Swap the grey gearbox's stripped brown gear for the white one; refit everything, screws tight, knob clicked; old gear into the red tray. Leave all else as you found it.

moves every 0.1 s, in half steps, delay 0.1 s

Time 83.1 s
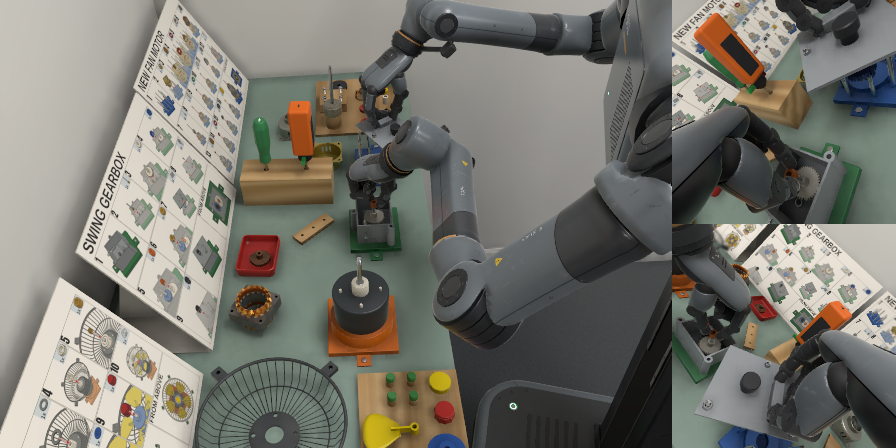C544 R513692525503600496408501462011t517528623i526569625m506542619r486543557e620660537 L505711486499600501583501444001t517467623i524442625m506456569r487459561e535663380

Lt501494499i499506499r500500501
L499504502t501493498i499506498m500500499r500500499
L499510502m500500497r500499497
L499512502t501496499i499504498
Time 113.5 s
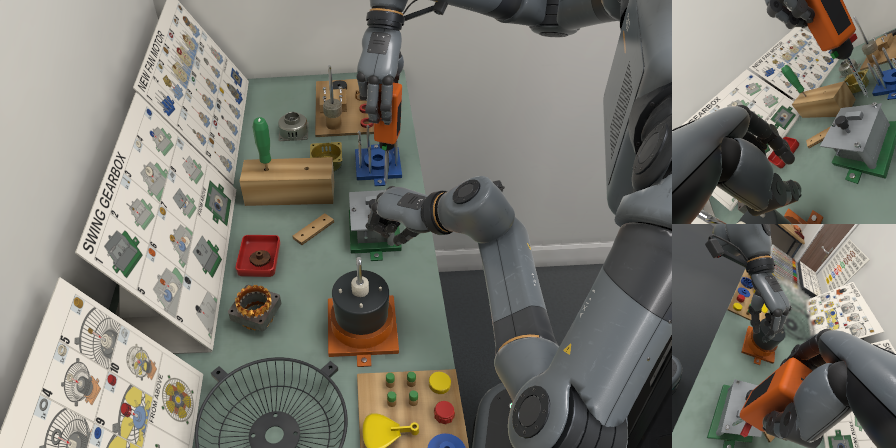C544 R513668496502600500468500405036t517520623i526572624m506572625r486543556e596649544 L510694446474595520577533445009t517471624i525436625m506456575r487460567e549654333

R500502500
hold
hold
hold
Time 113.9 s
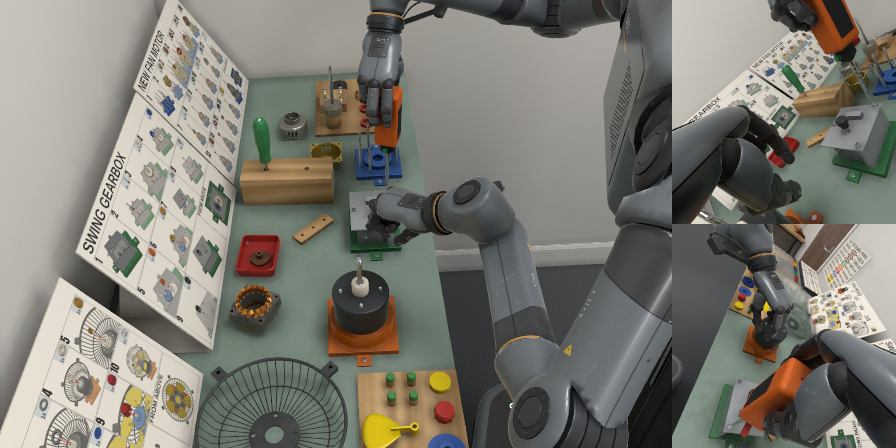C544 R512669496502600500468500405036t517520623i526572624m506572625r486543556e596649544 L510694447474595520577533445009t517471624i525436625m506456575r487460567e549654332

hold
hold
hold
hold
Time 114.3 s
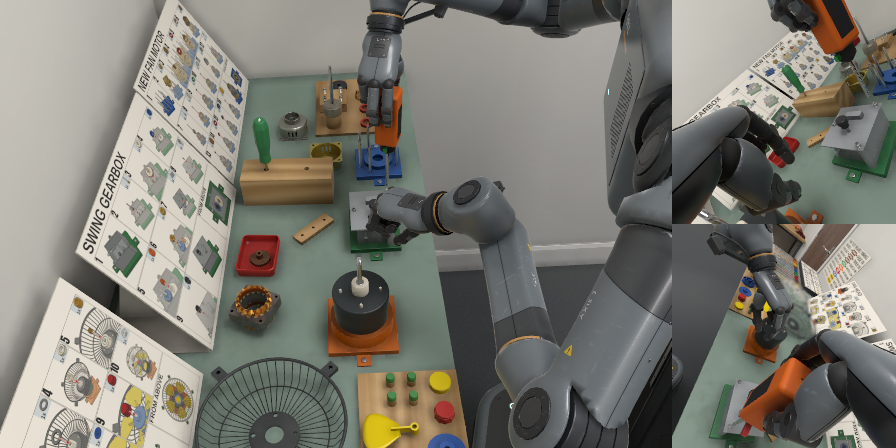C544 R512669496502600500468500405036t517520623i526572624m506572625r486543556e596649544 L510694446474595520577533445009t517471624i525436625m506456575r487460567e549654332

R502504501
R502510501
R502512501
R502510501
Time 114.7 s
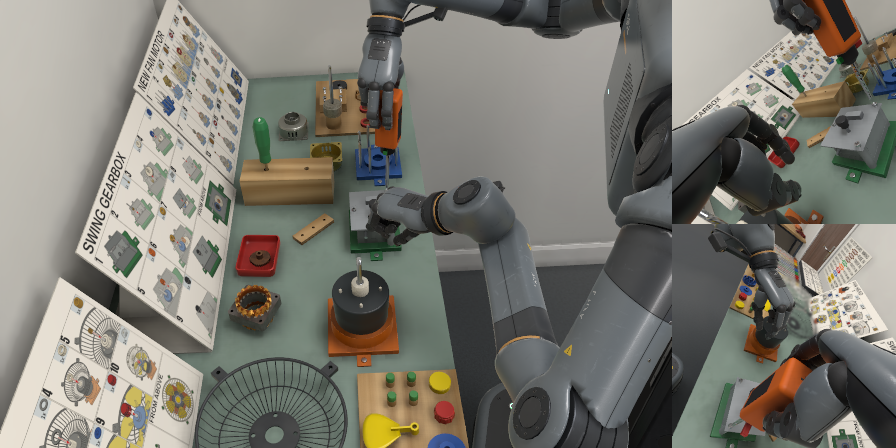C544 R513671496502600500468500405036t517520623i526572624m506572625r486543556e597650543 L510694446474595520577533445009t517471624i525436625m506456575r487460567e549654332

R501506498
hold
hold
hold
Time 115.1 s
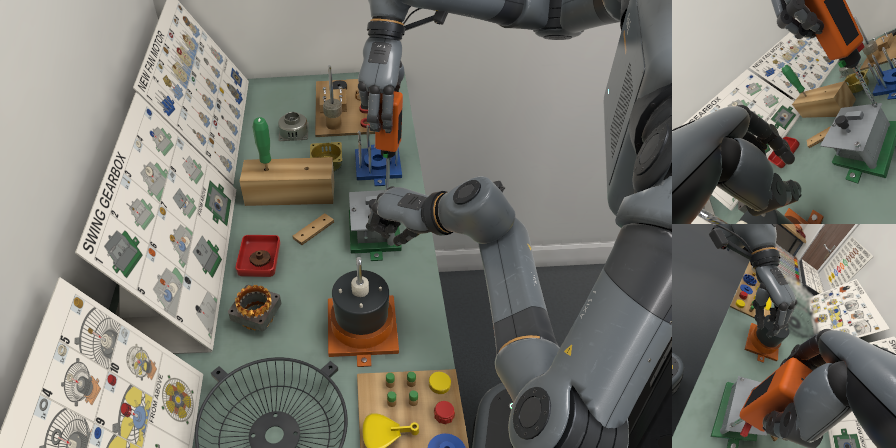C544 R513672496502600500468500405036t517520623i526572624m506572625r486543556e597650543 L510694446474595520577533445009t517471624i525436625m506456575r487460567e549654333

hold
hold
hold
hold
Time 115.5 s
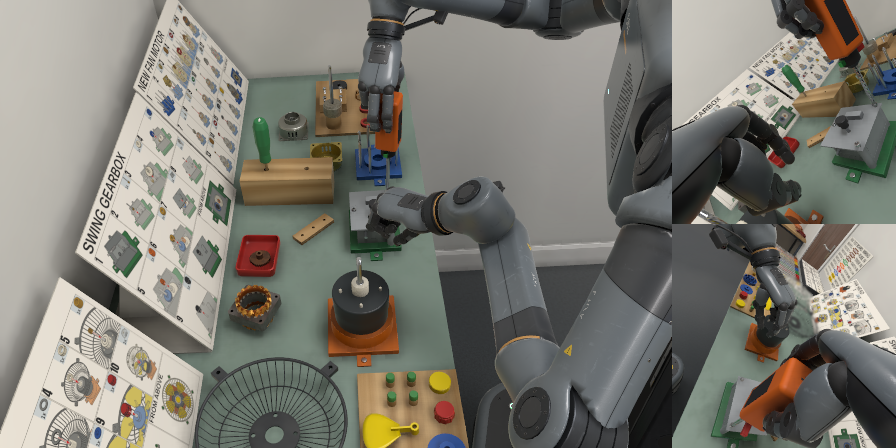C544 R513672496502600500468500405036t517520623i526572624m506572625r486543556e597650543 L510694446474595520577533445009t517471624i525436625m506456575r487460567e549654333

R500510500
R500518500
R502520501
R502518501
